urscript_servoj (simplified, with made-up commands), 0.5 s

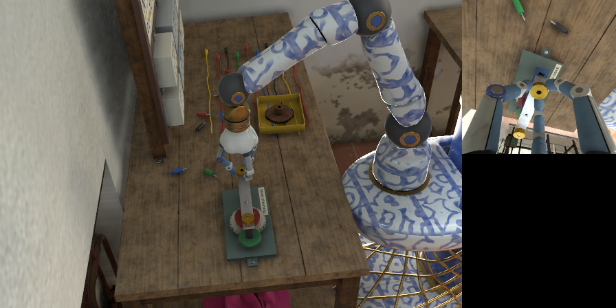R joints 18 16 19 104 -7 61 -160, 484 -16 117, 0 -1 -100, -96 28 0, 25, tips 0 -20 146, 18 10 146, -19 11 146. Torso joints 399. Base. Camera 605 931 1037, -8 -74 -67, -98 18 -8
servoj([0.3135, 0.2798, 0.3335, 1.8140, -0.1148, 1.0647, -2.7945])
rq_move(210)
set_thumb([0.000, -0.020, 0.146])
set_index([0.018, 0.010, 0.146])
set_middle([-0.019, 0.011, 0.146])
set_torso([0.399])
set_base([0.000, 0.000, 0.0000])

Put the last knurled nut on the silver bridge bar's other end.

servoj([0.3115, 0.2806, 0.3339, 1.8187, -0.1164, 1.0582, -2.7909])
rq_move(237)
set_thumb([0.000, -0.013, 0.143])
set_index([0.012, 0.006, 0.143])
set_middle([-0.011, 0.005, 0.142])
set_base([0.000, 0.000, -0.0001])
